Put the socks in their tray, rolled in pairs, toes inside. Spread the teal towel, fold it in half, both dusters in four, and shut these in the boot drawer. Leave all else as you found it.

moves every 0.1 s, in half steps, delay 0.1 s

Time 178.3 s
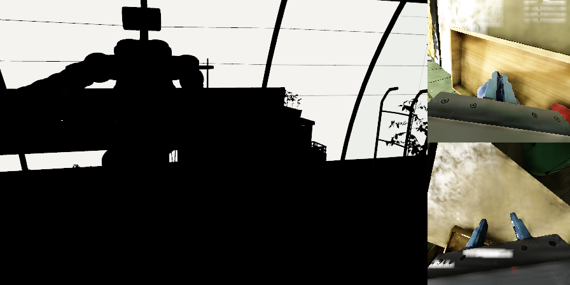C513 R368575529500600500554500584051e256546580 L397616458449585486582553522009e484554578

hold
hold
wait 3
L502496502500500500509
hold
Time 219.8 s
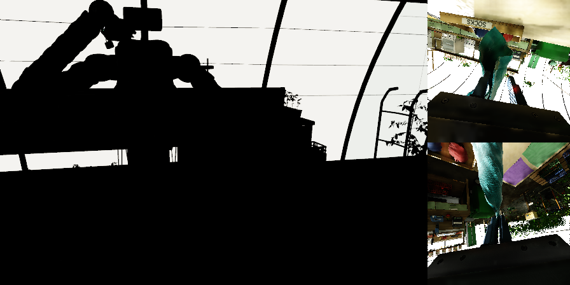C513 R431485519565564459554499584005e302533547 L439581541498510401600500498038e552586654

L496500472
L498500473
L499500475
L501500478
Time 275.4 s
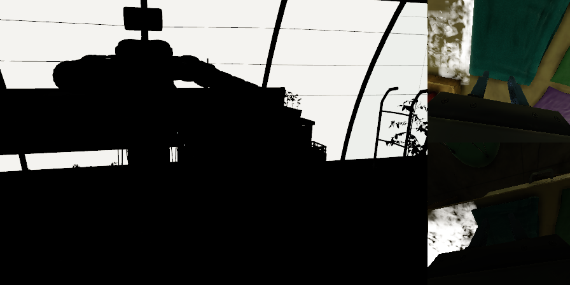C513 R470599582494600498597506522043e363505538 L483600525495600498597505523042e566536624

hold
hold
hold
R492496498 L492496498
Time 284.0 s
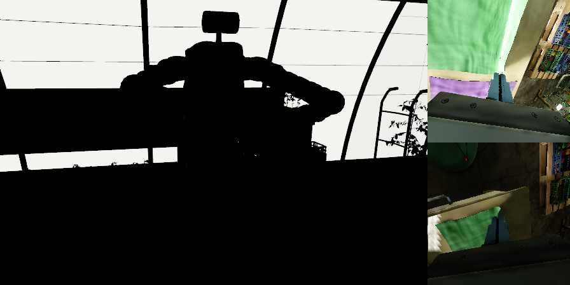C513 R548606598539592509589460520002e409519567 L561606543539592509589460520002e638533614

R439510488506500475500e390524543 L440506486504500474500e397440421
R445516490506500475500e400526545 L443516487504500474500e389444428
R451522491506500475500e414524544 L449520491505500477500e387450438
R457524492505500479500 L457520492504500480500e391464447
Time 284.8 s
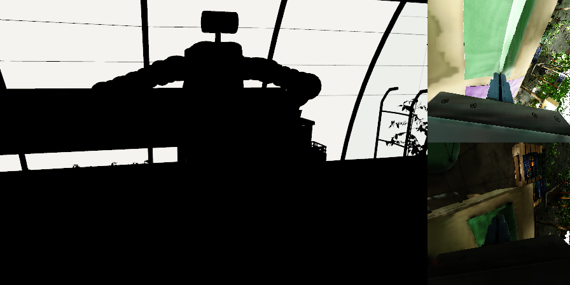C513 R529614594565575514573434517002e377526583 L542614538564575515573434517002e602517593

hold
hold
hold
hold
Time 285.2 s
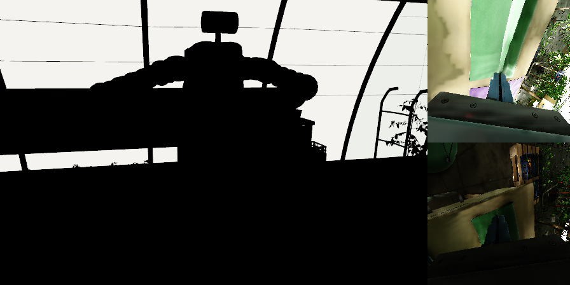C513 R528615594565574514573433517002e376526584 L541615538565574515573433516002e601517593

R501498504
R503500505 L501498504
R506500508 L505498505
R508498510 L507498506
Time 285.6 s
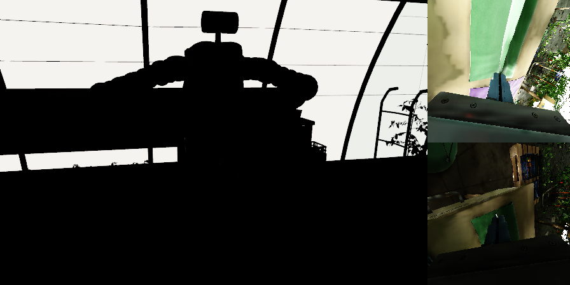C513 R529615594565574514573433517002e376527584 L541615539565574515573433516002e601517593

R506498508 L507498504
hold
hold
hold
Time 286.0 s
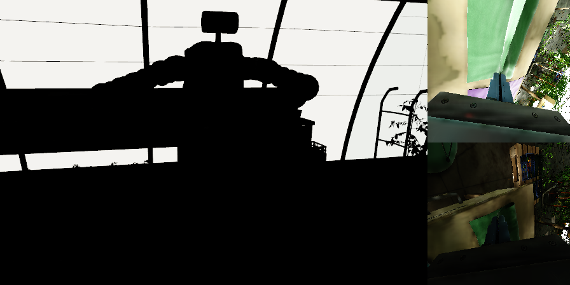C513 R529615594565574514573433517002e377527583 L542615539565574515573433516002e602517593

hold
hold
R489506502 L488504499
R478512499 L476512497
R476512499 L474512496
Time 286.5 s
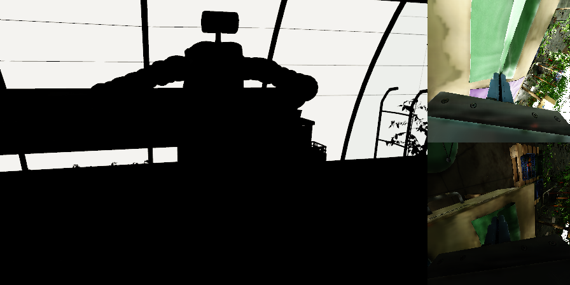C513 R527616594565574514573433516002e375527585 L540617538565574515573433516002e599519593

R484506498500500500530 L484504497498502500530
R496500501 L494498499
R501496504 L502496502500500500500
R503494505
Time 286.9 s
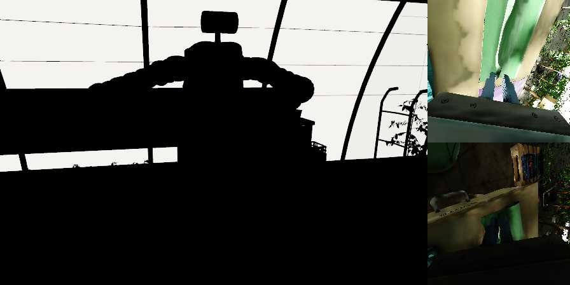C513 R525617593565574515573433516030e373527585 L537617537565574514572433516032e597520592

L502496502
hold
hold
hold
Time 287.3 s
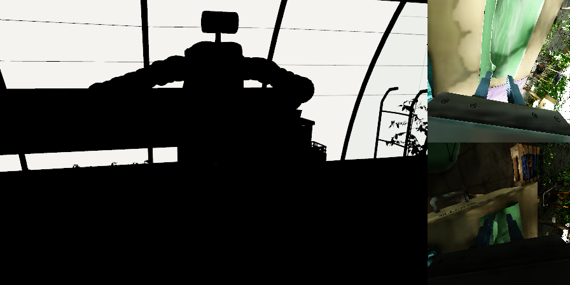C513 R525617593565574515573433516032e373527586 L537617537565574515572433516032e597520592

hold
hold
R494492501500500502500 L490492500500500502500
R484486498499500504500 L476484497499500504500
R480482498499500504500 L476480497499500506500
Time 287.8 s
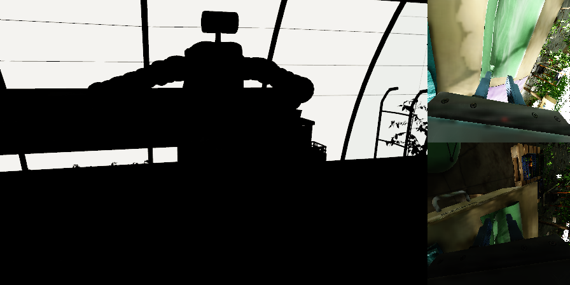C513 R523616593564575514573434517032e372525586 L535616537564575515573434516032e595519592

R480482498499498506500 L484480497499502506500
R484480500496492507500 L497480497497512512500e508488500
R489478502494484509500e509464486 L504480499498522520500e534482505
R489478504493480511500e514460483 L516478502498526526500e555480510
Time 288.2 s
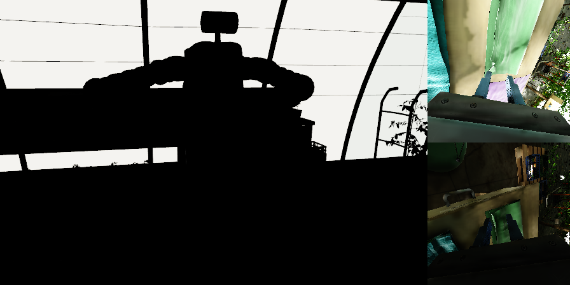C513 R519613592561578515575437520032e370522586 L533613536560579510578439513032e597517592

R489476504493478511503 L520478502498526526503
R487476503494478509500 L524476503498526526500
R487474501492478508500 L526472504498528526500
R489478502492478510500 L527476506499528524500
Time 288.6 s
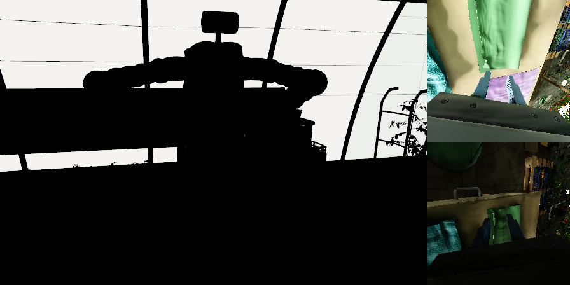C513 R516608592553582520575444535035e372514584 L537608536545589499589455497035e612512596

R491482502493480511500 L527480506497528524500
R493488503493480511500 L525486506496528526500
R496490501492478508500 L523490505499526524500
R500494500490474506500e527484481 L521494505502528519500e545504527
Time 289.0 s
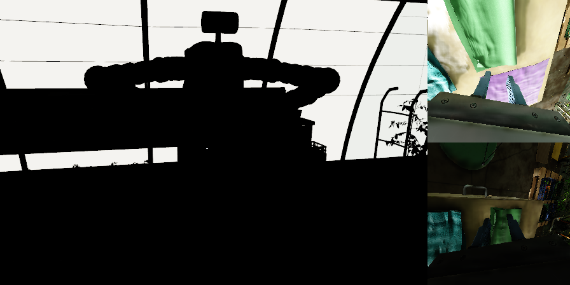C513 R514605592543587523572451549035e374509581 L542605537527596489593472478035e628510603

R501498496489470504500 L520496504503530513500e533502520
R502498490487468503500 L520498504504532511500e529506519
R503500484485466501500 L521498507506532510500e527508518
R507498479485466501500 L521498507506534510500e525510518
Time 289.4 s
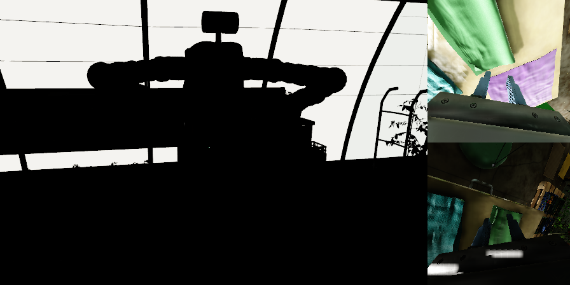C513 R515605590536590524560458568035e379506578 L546605537514598488588482457035e638509609

R510498474487468501500 L521498507504532511500e525510518
R513498468485468503500 L521498507504532511500
R514498464485466503500 L523498507504532509500
R513498460485466501500 L521498507504532509500
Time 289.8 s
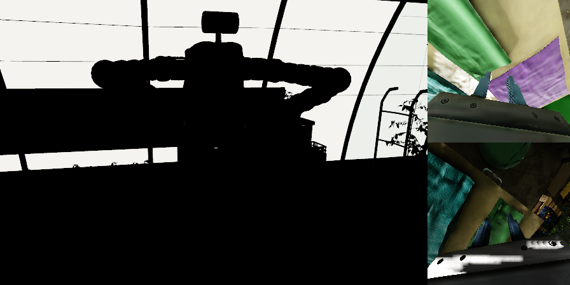C513 R517605583529593523541466585035e384503575 L551605538504599489576490436035e645509614

R514498458485468501500 L519500506506532510500
R514500456487468501500e541492481 L517500508506532510500
R517498453487468501500e548496480 L517498508504532511500
R519498453485468501500e541500483 L515498505504532511500
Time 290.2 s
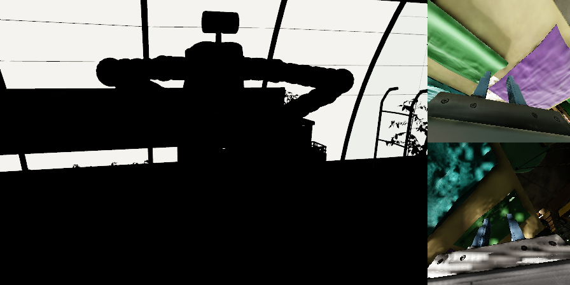C513 R520605572523595520516476596035e393501571 L555606539494600493557498418035e652511619

R519498453485468501500e543502483 L513498505504532509500
R517498453485466503500e543500483 L509498506504532509500
R517498453485466503500e540502484 L507496506504532511500
R518500455485468501500e542502485 L505498507506532512500
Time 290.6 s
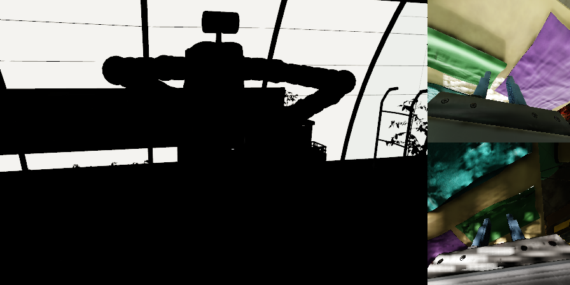C513 R523606563518597516495485599035e398499569 L557606540487599498539503408035e654512621

R516498454485470501500e540500486 L503498507504530509500
R517500459492480500500e538508488 L499502504503520505500
R517502459e535516489 L500504502
R519510459e535518489 L498510502
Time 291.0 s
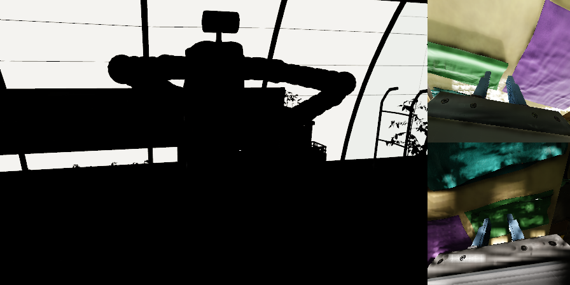C513 R527606553515598512478492597035e404498567 L557606540481598504522508403035e655513623

R522512458 L498512502
R524516458 L498516502
R526518457 L498518502
R526520457 L495520503
